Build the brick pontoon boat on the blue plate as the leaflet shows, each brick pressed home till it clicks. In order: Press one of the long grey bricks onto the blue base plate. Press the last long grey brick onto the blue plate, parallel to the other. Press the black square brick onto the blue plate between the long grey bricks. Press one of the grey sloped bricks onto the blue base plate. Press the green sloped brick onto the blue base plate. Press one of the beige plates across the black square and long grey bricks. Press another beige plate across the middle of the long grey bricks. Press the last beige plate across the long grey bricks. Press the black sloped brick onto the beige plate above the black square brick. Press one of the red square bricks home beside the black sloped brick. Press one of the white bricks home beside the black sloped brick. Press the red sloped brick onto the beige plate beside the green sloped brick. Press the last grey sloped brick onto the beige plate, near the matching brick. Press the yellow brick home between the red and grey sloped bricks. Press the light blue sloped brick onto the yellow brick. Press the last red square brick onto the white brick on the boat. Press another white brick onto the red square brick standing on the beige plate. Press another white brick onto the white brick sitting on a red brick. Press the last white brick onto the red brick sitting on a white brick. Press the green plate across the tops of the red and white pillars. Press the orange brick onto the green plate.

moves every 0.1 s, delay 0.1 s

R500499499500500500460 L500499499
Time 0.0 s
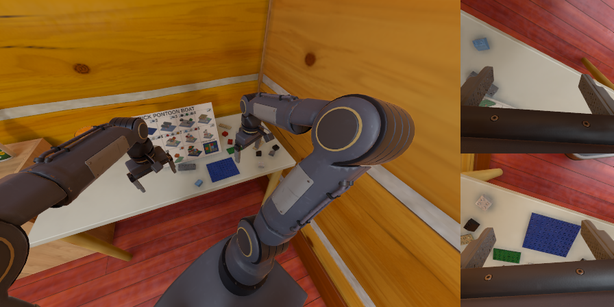C547 R519622361500600500426500433110e546536292 L435622329500600500426500433110e431544253

R494503500500503500460 L495499494
R484508503500507500460 L486499486
R473514506500513500500 L474498475
R464518509501522500500 L465498467
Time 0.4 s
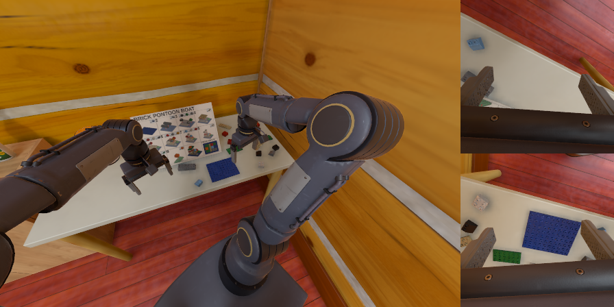C547 R515625362500600500421500439106e545536295 L430622325500600500426500433110e430543251

R460521510501529500460 L459497462
R460522510500532500461 L457497460
R459523510500535501500 L456497458
R458522510501536501500 L457497459
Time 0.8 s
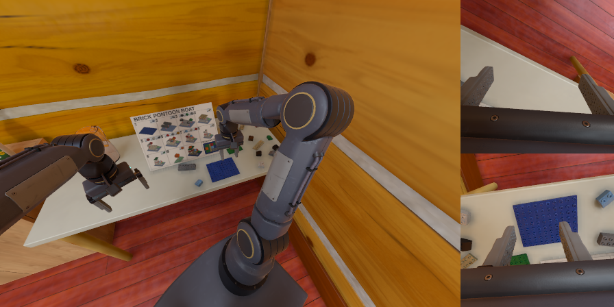C547 R498634367501600499402500478048e538538309 L413621309500600500426500433110e423539237

R458522510501536500500 L456497458
R459522511500535500500 L456498459
R459522511500536500500 L455498458
R459522511501536501500 L456497458
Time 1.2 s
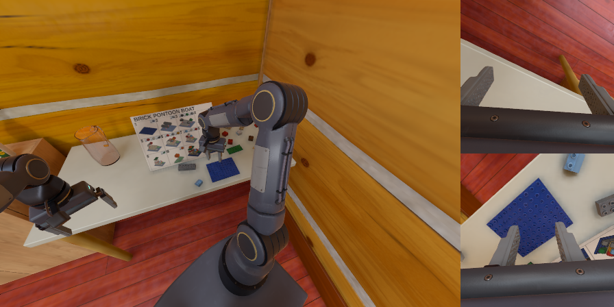C547 R480644373501600499405501531045e526543322 L393620292500600500426500433110e419537223

R459522511501536501500 L456498458
R460522510501536500500 L458499460
R459523510500536500500 L461503464
R460522511500535500500 L468508470
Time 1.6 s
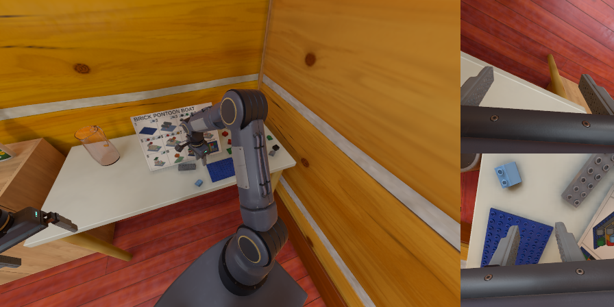C547 R462655378501600500435501576045e509550331 L374620275500600500426500433110e417537214

R461521511501534500500 L477511478
R465519509501530501500 L487513487
R472515508501524501500 L495511494
R480511506501516501500
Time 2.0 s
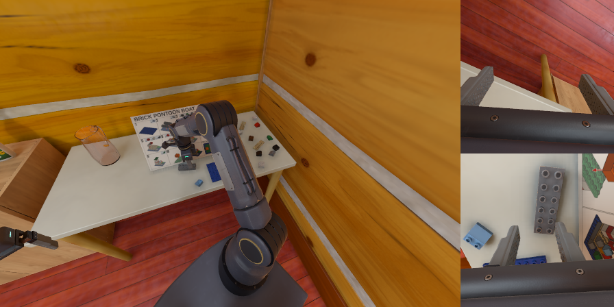C547 R445664382501600499477501597045e492560335 L365625267500600500426500433110e415538213

R488506503500508501500
hold
R500500500500500500500
hold
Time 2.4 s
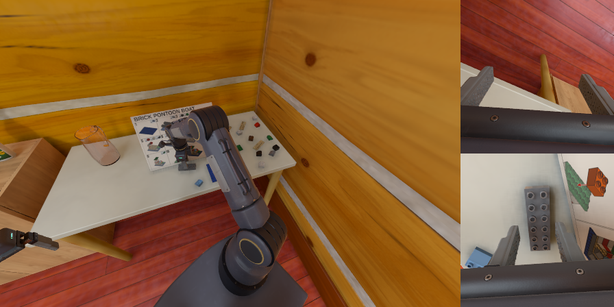C547 R441667384500600500488501599045e486565336 L365626267500600500426500433110e414538213

R501499499
hold
L501499499
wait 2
R500500500 L501499499
R499506501500502500500
R498513501500503500500
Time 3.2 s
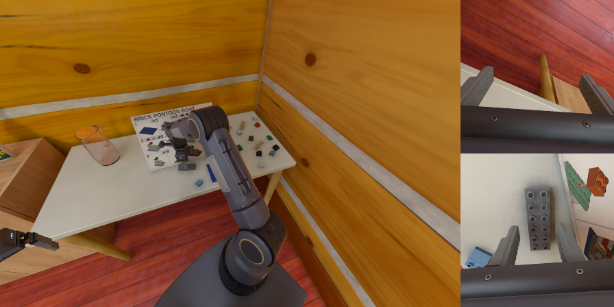C547 R441667384500600500488500599045e486565336 L365626267500600500426500433110e415538213

R499517501
R501516500
R501509500
R501503499
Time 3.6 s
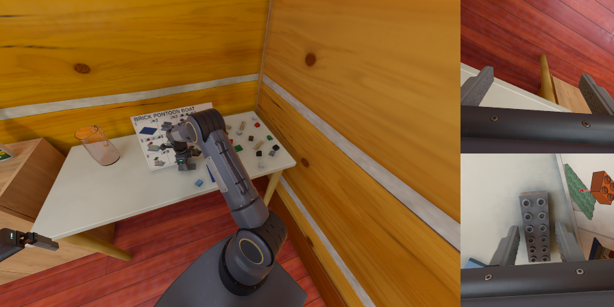C547 R440674384500600499490501600045e483569338 L365626266500600500426500433110e415538213

hold
R501499499500500500460
R500499500500500500460
R500499500500500500460
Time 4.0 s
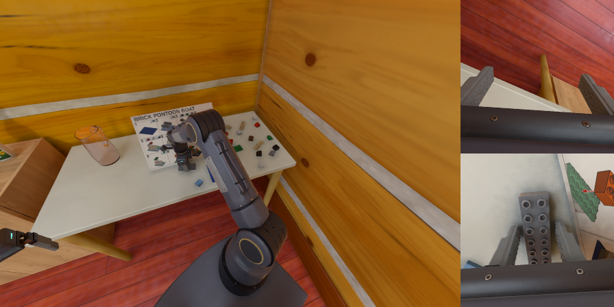C547 R440674384500600499490501600045e483569338 L365626266500600500426500433110e415538213

R501499499500500500460
R501499499
hold
hold
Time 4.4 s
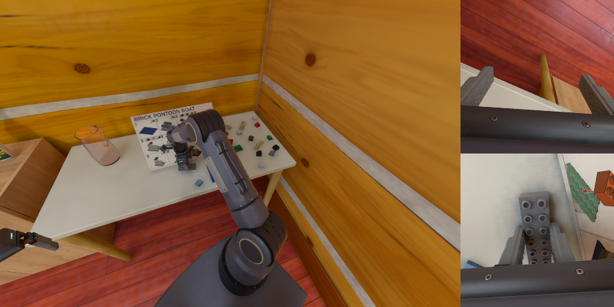C547 R440674384500600499490501600030e483569338 L365626266500600500426500433110e415538213

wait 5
R501499499
R501498499
hold
hold
hold
R503490500
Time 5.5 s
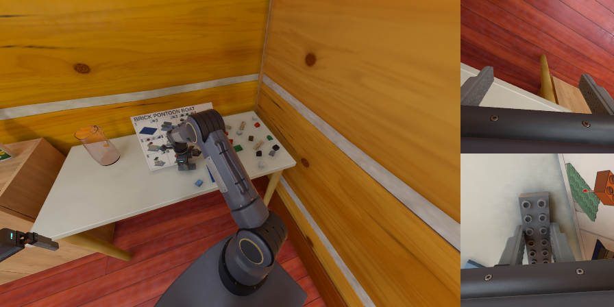C547 R440674384500600499490501600030e483569338 L365626266500600500426500433110e415538213

R507480500
R520477501501498500500
R534481502500496500500e528481499
R547486504500493500500
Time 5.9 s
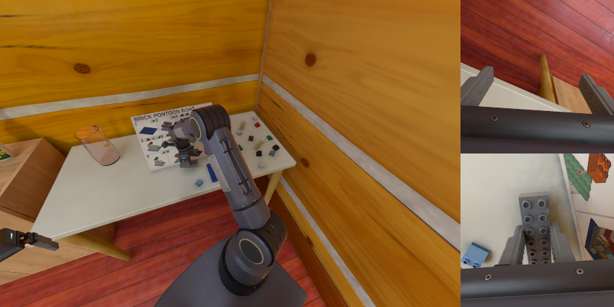C547 R446666385500600500488500599030e487564336 L365626267500600500426500433110e415538213

R555491504500491500500
R557495504500490500500
R555499504500490500500
R547504503500491499500
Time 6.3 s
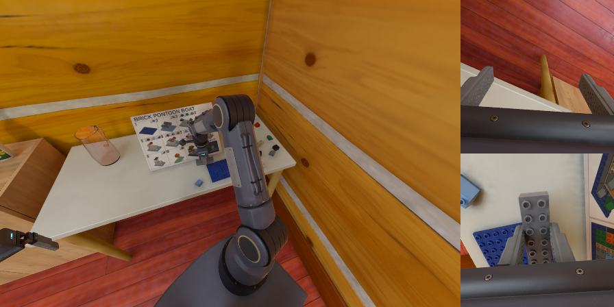C547 R472663387500600500473500596030e506555336 L365626267500600500426500433110e414538213

R538507502500492499500
R524510502500494500500
R513511501500497500500
R506508500
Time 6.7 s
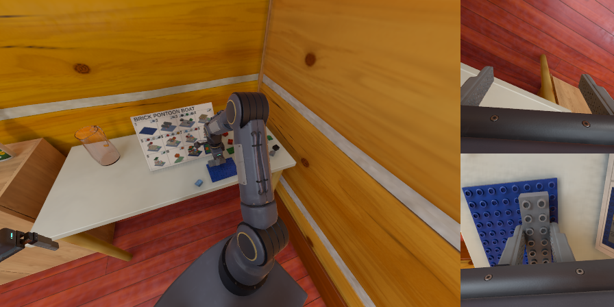C547 R483667387500600500465500594030e511555337 L365626267500600500426500433110e414538213

R503503499
L501499499
hold
hold
hold
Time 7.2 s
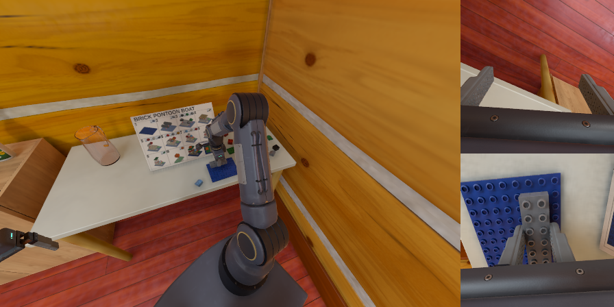C547 R484669387500600500465500594030e512555338 L365626267500600500426500433110e414538213

R499502500500499500500
R498504500
R499505500
R500504500
R501504500
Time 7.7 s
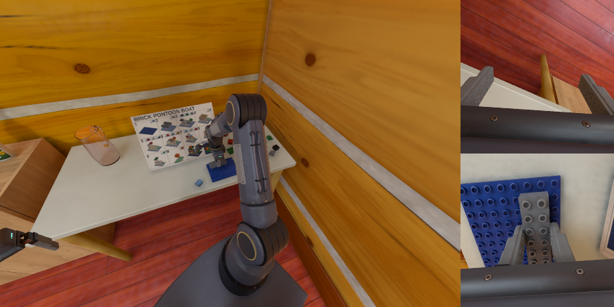C547 R483670388501600500464500593030e511556339 L365626267500600500426500433110e414538213

R501504499
R501507499
R501512499
R501516499
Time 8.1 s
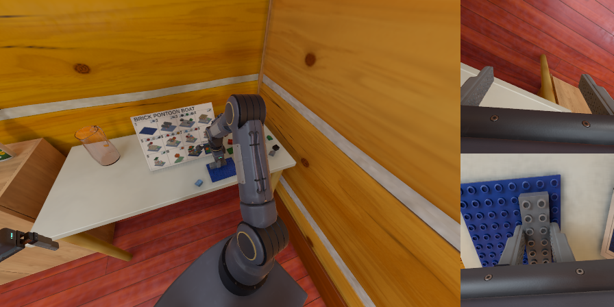C547 R483672388500600500464500593030e510558340 L365626267500600500426500433110e414538213

R501519499
R501520499
R501516499
R501508499
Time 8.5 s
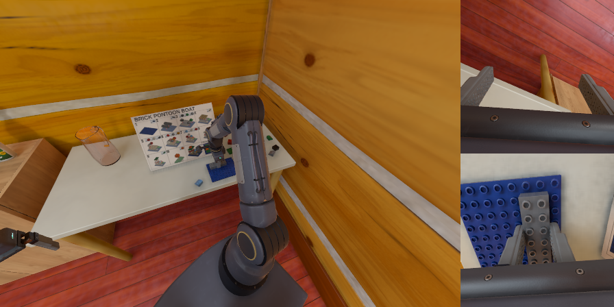C547 R483673389501600500464500593030e510558341 L365626267500600500426500433110e414538214

R501501499
R501499499
hold
hold
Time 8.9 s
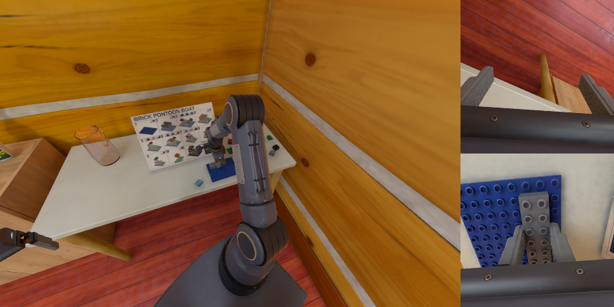C547 R483672388501600500464500593030e510557340 L365626267500600500426500433110e414538213

hold
hold
R500498499500500500513
hold
hold
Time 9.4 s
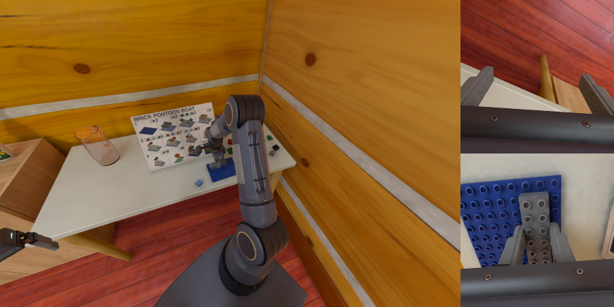C547 R483672388501600500464500593030e510557339 L365626267500600500426500433110e414538213

hold
hold
hold
hold
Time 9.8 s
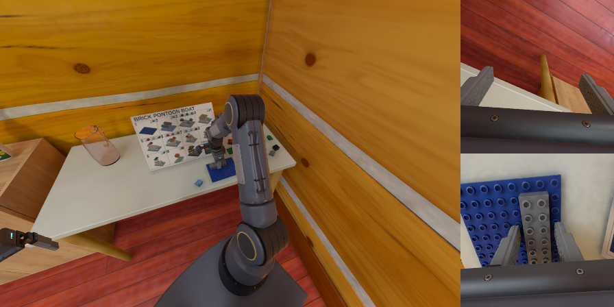C547 R483672388501600500464500593043e510557339 L365626267500600500426500433110e414538213

hold
R501487499500500501509
R502474501500499500500
R507462506500496499500
R513454512501492498500e516487488
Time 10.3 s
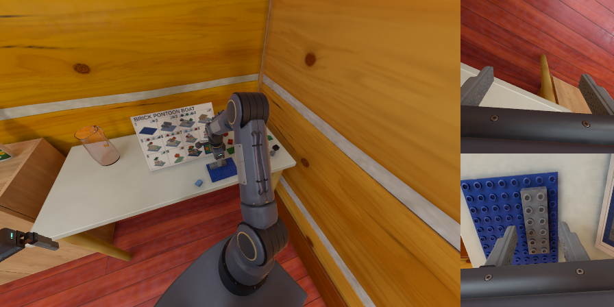C547 R485662389501600500462500592052e513553336 L365626267500600500426500433110e414538213

R518449519502486496500e517488489
R522449523503481494500e514491490
R524451524505477493500
R525450526506474493500
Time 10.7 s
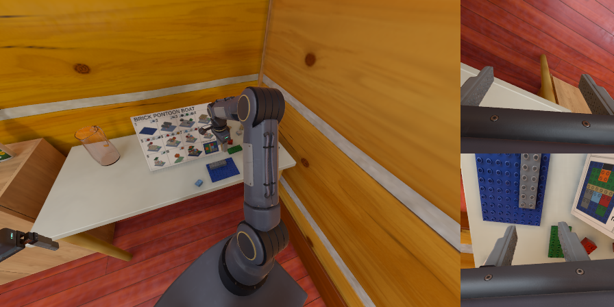C547 R494640398508599506438500579052e520548330 L365626267500600500426500433110e414538213

R524451526506474494500
R524452527507475494500
R524451527508474495500
R522452526508474496500
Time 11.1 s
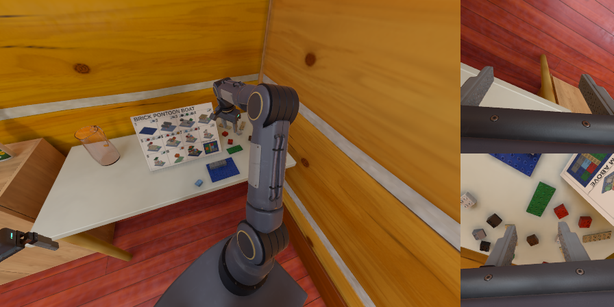C547 R504619410511597520413500549052e526546327 L365626267500600500426500433110e414538213

R520457523507476496500
R516464519507479497500
R512473514506485498500
R508482509503491499500
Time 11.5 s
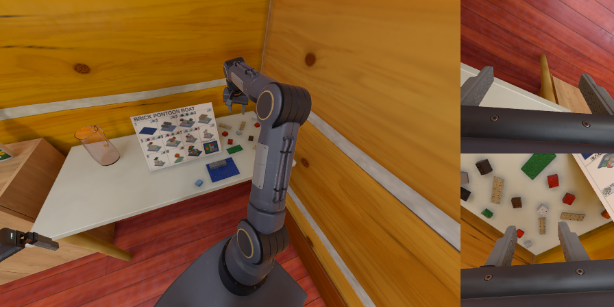C547 R511603419507594532402500521052e530545325 L365626267500600500426500433110e414538213

R504491504501496500500
R501497501501499500500
hold
hold
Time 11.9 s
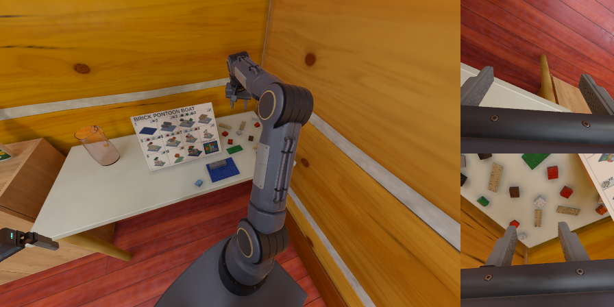C547 R512601420506594534401500517052e530545325 L365626267500600500426500433110e414538213

R490504494499498501500
R479509490497496501500
R466514485494492500500
R458518482492488500500
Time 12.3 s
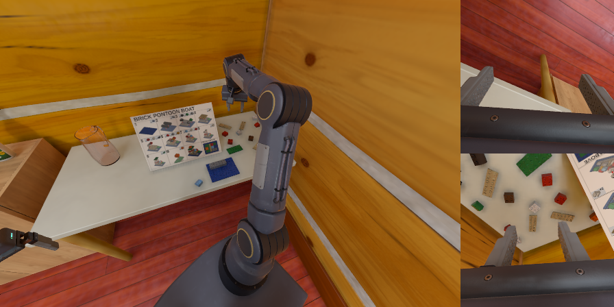C547 R504605417503595530401500510052e528545326 L365626267500600500426500433110e414538213

R454520479491485500500
R452520478489484500500
R451520477488483500500
R454520479489483499500
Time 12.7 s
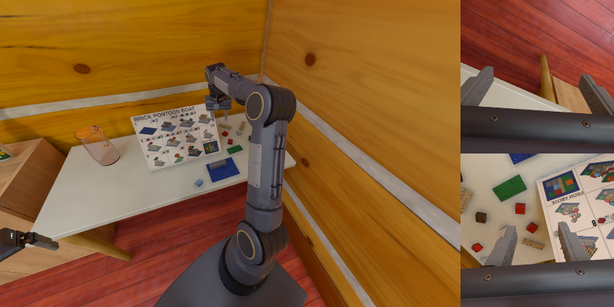C547 R483614408498599515401500487052e521549331 L365626267500600500426500433110e414538213

R459517480490485498500
R466514483492487498500
R475511488494490498500
R484507492496494499500
